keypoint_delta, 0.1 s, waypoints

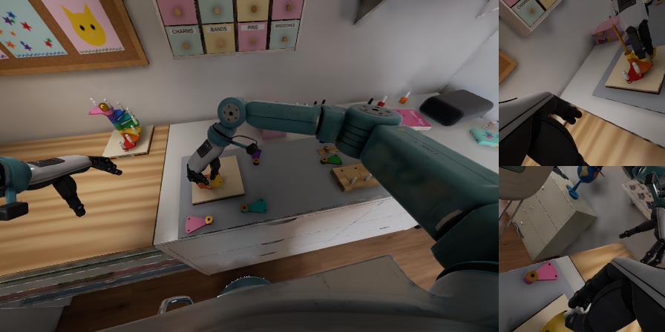R -127 426 285, -6 100 3, -85 -4 -53, 11, tips 15 32 124, 23 54 127, 6 62 126. L -371 366 212, 0 100 0, -22 0 -98, 96, tips 15 12 123, 21 -106 124, 4 -106 125. Base. Head -12 52. Camera 537, 0 79 62, 100 0 0

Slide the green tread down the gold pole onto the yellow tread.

R510480500518501511482499489t500490500i500516499m500509499 L501500500 B500499500 E505497
